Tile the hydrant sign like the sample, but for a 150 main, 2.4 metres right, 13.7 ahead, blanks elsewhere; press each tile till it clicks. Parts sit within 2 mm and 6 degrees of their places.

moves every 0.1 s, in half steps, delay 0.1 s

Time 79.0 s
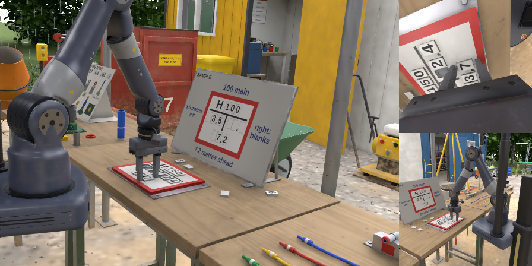C514 R469620566500600500420501440045e444484537

R511462514500484500500
R526468531500466500500
R542478554500442500500
R555486572500422500500
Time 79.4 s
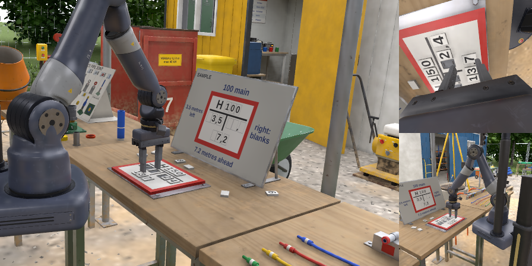C514 R473613571501600500432501427045e443484537

R561494582500414500500
R563498586500410500500
R563498586500408500500
R561498582502410499500
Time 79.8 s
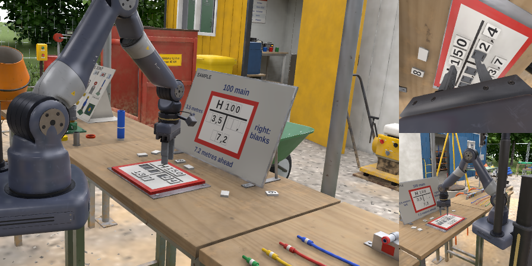C514 R486612590500600500491500400045e450492546

R559498579502416499500
R554500570502424499500
R537506546500448500500
R520512525500470500500
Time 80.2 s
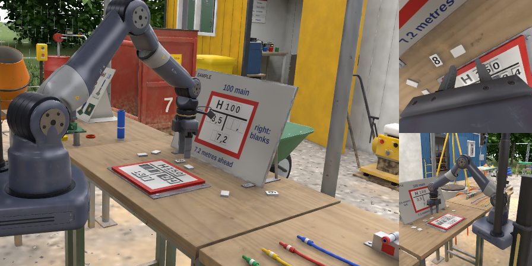C514 R499612606500600500548500412045e456503554

R508518509502488499500
R501518502502496499500
R498516497
R499514498
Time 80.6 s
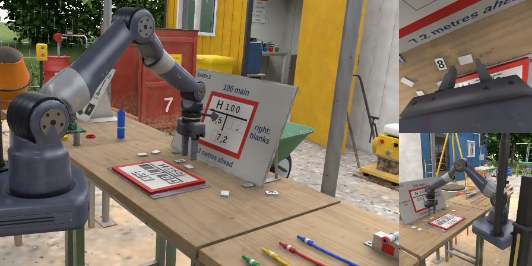C514 R500616608500600500556500417045e458506556

hold
hold
hold
hold
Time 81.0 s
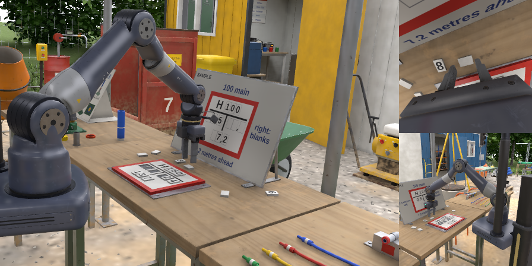C514 R500618608500600500555500417045e458506556

hold
hold
R500498496
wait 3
R499514498500502500500
R500530500
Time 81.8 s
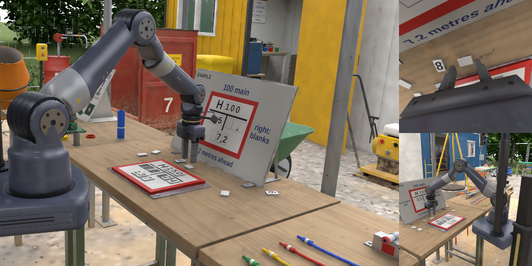C514 R500619608500600500555500416045e458507557

R500528500
R501516497
hold
R498502497
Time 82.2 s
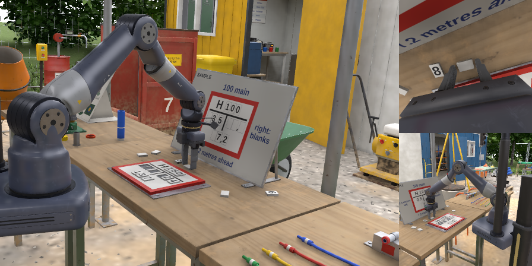C514 R501623608500600500555500416045e459510558

hold
R499498498500500500460
R499498498500500500460
R499498498502500499460
R499498498502500499464
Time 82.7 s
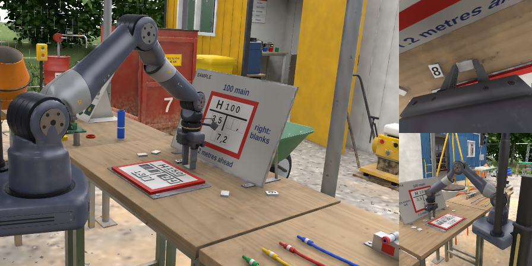C514 R500623608500600500555500416035e459509558

hold
hold
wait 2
R499476498
R496454498500504500500
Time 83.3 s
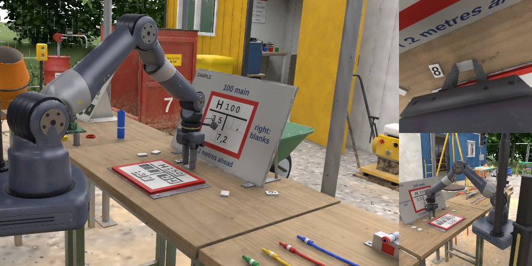C514 R500622608501600501555500416035e459508557

R484448493500516500500
R470458490500534500500
R449468484500558500500
R430480481500578500500
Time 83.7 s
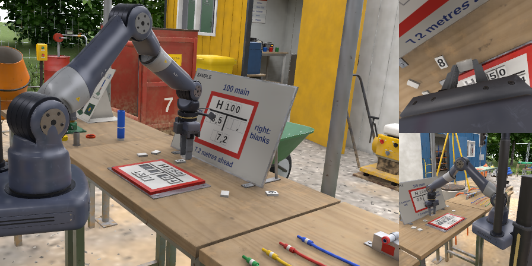C514 R494613607501600501532500405035e454501554

R422490479500588500500
R424496478500590500500
R421498477500590500500
R422498479501588502500
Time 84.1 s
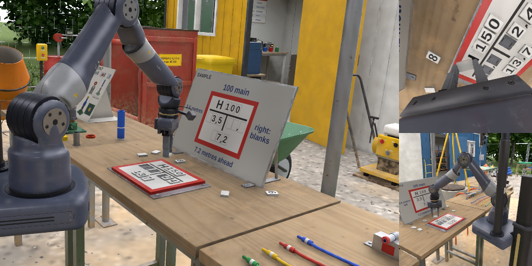C514 R478612602501600500467500406035e444493551

R427498479501584502500
R437500480500576500500
R455506487500554500500
R474512492500530500500
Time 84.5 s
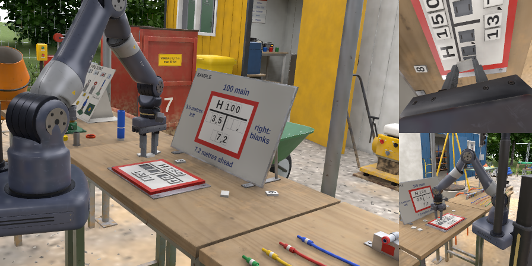C514 R464612599501600500423501436035e438489550

R490518495500514500500
R499520498
R500518500
R499514498
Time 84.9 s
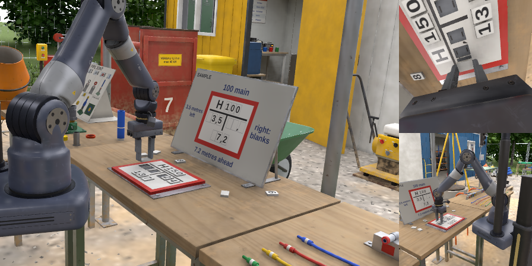C514 R463616598501600500419501441035e438491552

R499506498
hold
hold
R501504497501500502500
R501510497
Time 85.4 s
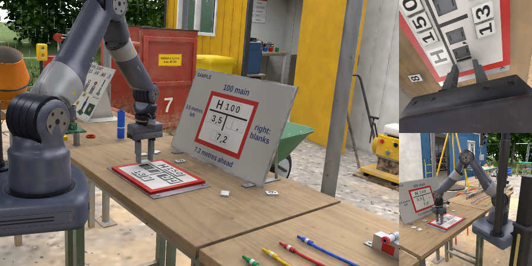C514 R463617598501600500419501441035e439492552

R501514497
R499514498
R500514500
R499516498
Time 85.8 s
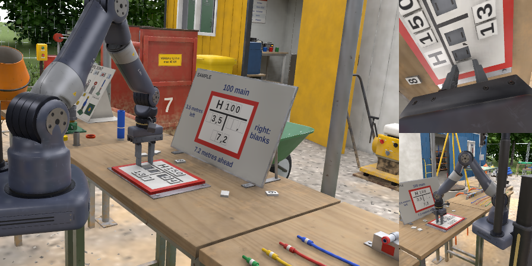C514 R463620598500600500419500441035e440493554

R501524497
R501530497
R501532497
hold
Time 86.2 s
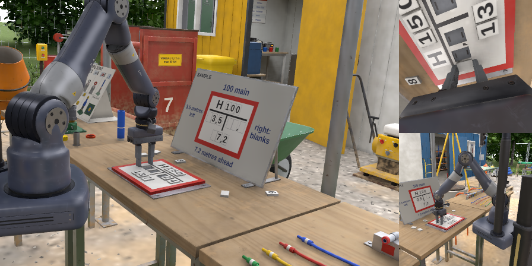C514 R463621598500600501419501441035e440493554

hold
R499514498
R499500498498500501510
R499498498
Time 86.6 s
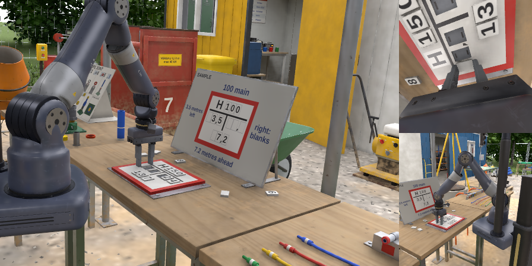C514 R463621598500600500419500441036e440493554

hold
R501496497
hold
hold
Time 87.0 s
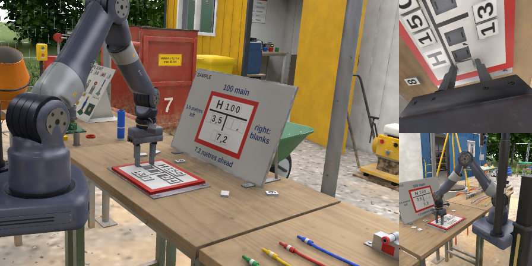C514 R463621598500600500419500441045e440493554

hold
R499482498
R498466501
R496462516
R494468536500504500500
